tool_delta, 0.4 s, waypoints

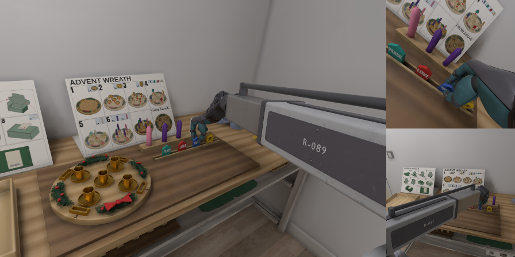R 58 438 815, 0 100 1, -60 -1 80, 14, tips 15 34 121, 23 62 123, 6 65 122, -8 31 78, -18 32 70. Base. Camera 493, 4 43 90, 100 -10 0

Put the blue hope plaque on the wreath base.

R499500499501499501492t500504501i500496499m500494501r499500501l500500502 B500500500
